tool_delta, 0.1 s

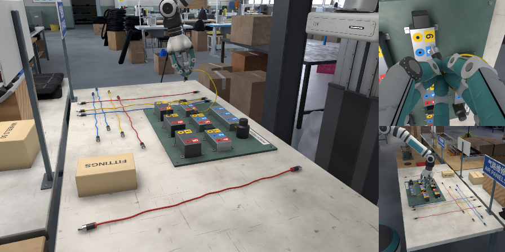R -14 267 1211, 25 97 -2, 77 -21 -60, 6, tips 0 -11 147, 12 -4 148, 7 9 147, -7 8 147, -12 -4 148. Base. Camera 437, 0 39 92, 100 0 0

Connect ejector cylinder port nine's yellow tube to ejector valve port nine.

R473495545492493485494t500501500i498501499m493496496r507497497l502501499
